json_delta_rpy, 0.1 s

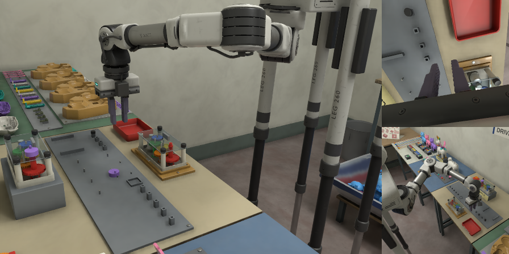R 690 -132 84, 0 0 -100, -100 0 0, 22. Base. Camera 1036 792 457, -50 -78 -38, -85 53 3

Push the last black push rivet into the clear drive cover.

{"arm": {"position": {"x": 9.2, "y": -19.0, "z": -7.8}}}
